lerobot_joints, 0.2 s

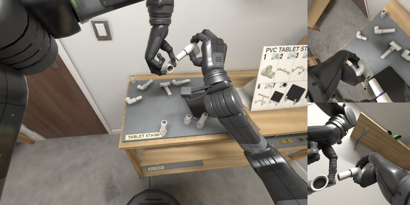R joints 56 33 -33 130 -22 -55 63, 565 -143 288, 97 19 -16, 18 -10 98, 27, tips 15 26 124, 23 67 125, 6 68 125, -10 43 56, -22 42 51. L joints 136 1 -104 54 129 -102 146, 530 -51 229, -1 -60 -80, 7 -80 59, 32, tips 15 -21 124, 24 -72 126, 6 -63 123, -10 -43 56, -22 -41 51. Torso joints 176. Base. Head 0 35. Camera 169 -1 409, 71 0 -71, 0 -100 0
{"right_j1.pos": 55.9, "right_j2.pos": 32.9, "right_j3.pos": -32.6, "right_j4.pos": 130.2, "right_j5.pos": -21.6, "right_j6.pos": -54.8, "right_j7.pos": 63.2, "right_grip.pos": 28, "right_thumb_x.pos": 14.7, "right_thumb_y.pos": 26.1, "right_thumb_z.pos": 124.0, "right_index_x.pos": 23.1, "right_index_y.pos": 67.5, "right_index_z.pos": 124.9, "right_middle_x.pos": 5.5, "right_middle_y.pos": 68.2, "right_middle_z.pos": 124.9, "right_ring_x.pos": -9.9, "right_ring_y.pos": 43.2, "right_ring_z.pos": 55.8, "right_little_x.pos": -21.8, "right_little_y.pos": 42.1, "right_little_z.pos": 51.0, "left_j1.pos": 135.5, "left_j2.pos": 0.6, "left_j3.pos": -104.3, "left_j4.pos": 54.4, "left_j5.pos": 128.7, "left_j6.pos": -102.3, "left_j7.pos": 146.0, "left_grip.pos": 33, "left_thumb_x.pos": 15.3, "left_thumb_y.pos": -20.6, "left_thumb_z.pos": 124.4, "left_index_x.pos": 23.6, "left_index_y.pos": -71.6, "left_index_z.pos": 125.5, "left_middle_x.pos": 6.0, "left_middle_y.pos": -62.9, "left_middle_z.pos": 123.3, "left_ring_x.pos": -10.0, "left_ring_y.pos": -43.0, "left_ring_z.pos": 56.0, "left_little_x.pos": -21.9, "left_little_y.pos": -41.4, "left_little_z.pos": 51.0, "t1.pos": 176.3, "forward.pos": 0.0, "left.pos": 0.0, "turn_left.pos": 0.0, "pan.pos": 0.0, "tilt.pos": 34.9}

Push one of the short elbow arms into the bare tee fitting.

{"right_j1.pos": 54.4, "right_j2.pos": 32.4, "right_j3.pos": -32.5, "right_j4.pos": 130.2, "right_j5.pos": -23.0, "right_j6.pos": -53.1, "right_j7.pos": 64.4, "right_grip.pos": 12, "right_thumb_x.pos": 16.7, "right_thumb_y.pos": 49.1, "right_thumb_z.pos": 117.0, "right_index_x.pos": 21.9, "right_index_y.pos": 56.2, "right_index_z.pos": 121.8, "right_middle_x.pos": 5.6, "right_middle_y.pos": 58.1, "right_middle_z.pos": 121.7, "right_ring_x.pos": -10.0, "right_ring_y.pos": 43.5, "right_ring_z.pos": 55.7, "right_little_x.pos": -21.1, "right_little_y.pos": 41.5, "right_little_z.pos": 51.2, "left_j1.pos": 135.5, "left_j2.pos": 0.7, "left_j3.pos": -104.3, "left_j4.pos": 54.4, "left_j5.pos": 128.7, "left_j6.pos": -102.3, "left_j7.pos": 146.0, "left_grip.pos": 18, "left_thumb_x.pos": 17.0, "left_thumb_y.pos": -30.2, "left_thumb_z.pos": 122.8, "left_index_x.pos": 22.5, "left_index_y.pos": -62.4, "left_index_z.pos": 123.6, "left_middle_x.pos": 6.0, "left_middle_y.pos": -62.7, "left_middle_z.pos": 123.3, "left_ring_x.pos": -10.2, "left_ring_y.pos": -43.4, "left_ring_z.pos": 56.3, "left_little_x.pos": -21.6, "left_little_y.pos": -41.4, "left_little_z.pos": 51.1, "t1.pos": 176.3, "forward.pos": 0.0, "left.pos": 0.0, "turn_left.pos": 0.0, "pan.pos": -0.1, "tilt.pos": 35.0}
